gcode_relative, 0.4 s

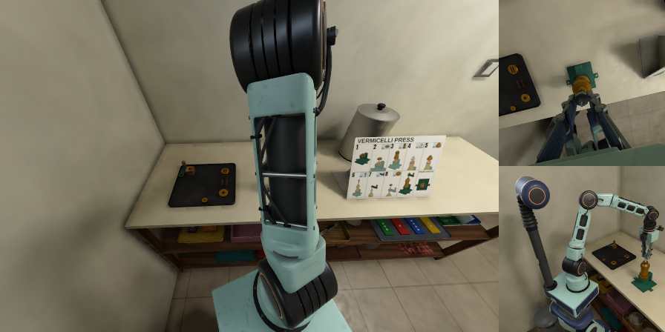R 418 -257 1063, 1 0 -100, -32 -95 0, 27. Base. Head -22 45. Camera -4 104 1498, 66 -27 -71, -38 -93 0

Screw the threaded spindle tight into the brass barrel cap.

G91 G1 X0.2 Y-0.1 Z0.0 A-0.2 B0.1 C-8.8 S14.8
